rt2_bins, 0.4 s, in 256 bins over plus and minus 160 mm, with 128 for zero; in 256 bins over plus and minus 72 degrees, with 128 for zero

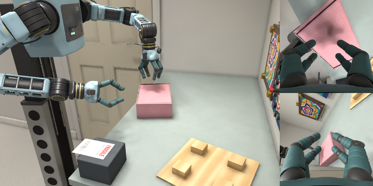R 339 -196 174, 92 32 -22, -6 -42 -90, 25, tips 18 -21 131, 19 21 131, -19 21 131, -19 -20 131. L 438 88 147, 4 -7 -100, 84 -54 7, 46, tips 19 31 131, 19 -31 131, -19 -31 131, -19 31 131. Base. Camera 526 -957 517, -13 91 -40, 99 12 -5

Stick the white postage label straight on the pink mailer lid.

0 109 116 125 132 128 119 198 128 128 128 128 128 128 128 128 128 128 128 128 131 131 129 128 128 123 151 128 128 128 128 128 128 128 128 128 128 128 128 128 128 128
